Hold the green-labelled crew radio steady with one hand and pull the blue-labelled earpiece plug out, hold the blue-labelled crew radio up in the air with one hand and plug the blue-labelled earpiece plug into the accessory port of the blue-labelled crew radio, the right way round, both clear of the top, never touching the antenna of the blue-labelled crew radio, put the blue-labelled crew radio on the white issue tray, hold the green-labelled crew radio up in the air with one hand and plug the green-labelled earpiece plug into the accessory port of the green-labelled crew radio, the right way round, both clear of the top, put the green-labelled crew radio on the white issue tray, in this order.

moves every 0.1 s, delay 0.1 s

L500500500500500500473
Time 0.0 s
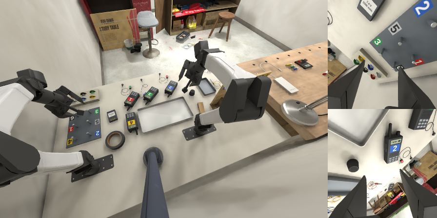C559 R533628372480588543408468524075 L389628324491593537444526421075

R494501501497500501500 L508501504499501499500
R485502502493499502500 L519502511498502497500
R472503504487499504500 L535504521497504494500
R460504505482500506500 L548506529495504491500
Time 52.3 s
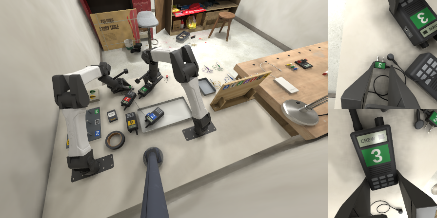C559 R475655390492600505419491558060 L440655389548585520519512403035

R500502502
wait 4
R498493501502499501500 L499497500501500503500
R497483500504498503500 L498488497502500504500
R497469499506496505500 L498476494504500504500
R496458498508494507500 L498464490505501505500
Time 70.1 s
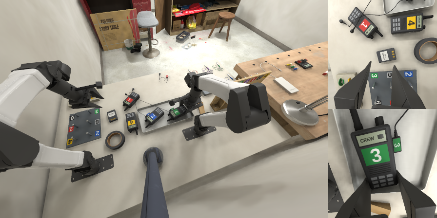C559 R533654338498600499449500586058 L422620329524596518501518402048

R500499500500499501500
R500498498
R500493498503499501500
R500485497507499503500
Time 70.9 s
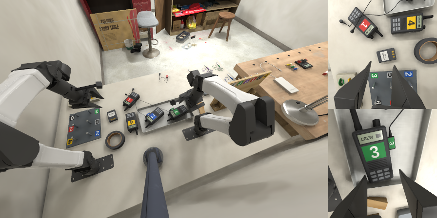C559 R533648340494599512449486585072 L422620329524596518501518402048

R505461510519505506500
R507462513519506505500 L502499498500501499500
R508466513516506504500
R507471511512505503500
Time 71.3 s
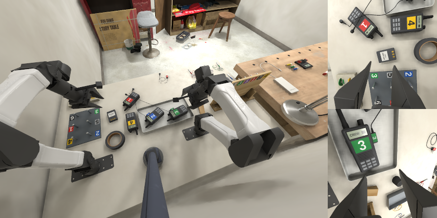C559 R534636343489593535455464582072 L422620329524596518501518402048

R505480506507503502500
hold
R500496498501500501500
hold
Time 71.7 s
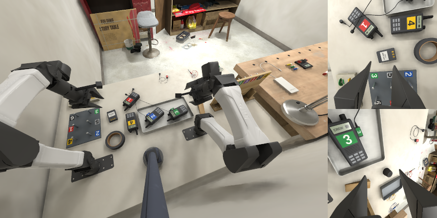C559 R536628347489588547461453579072 L422620329524596518501518402048

hold
hold
hold
hold
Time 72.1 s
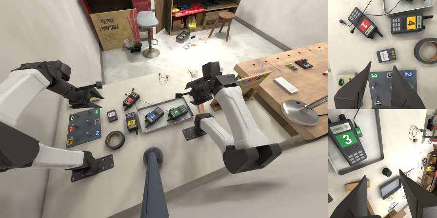C559 R536628347489587547461452579072 L422620329524596518501518402048

hold
hold
hold
hold
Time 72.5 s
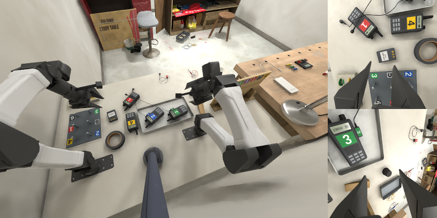C559 R536628347489587547461452579072 L422620329524596518501518402048

hold
hold
hold
hold
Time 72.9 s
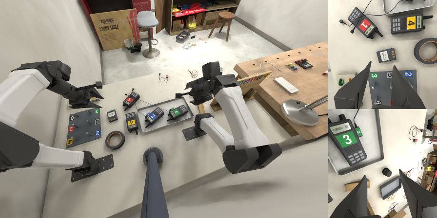C559 R536628347489587547461452579072 L422620329524596518501518402048

done
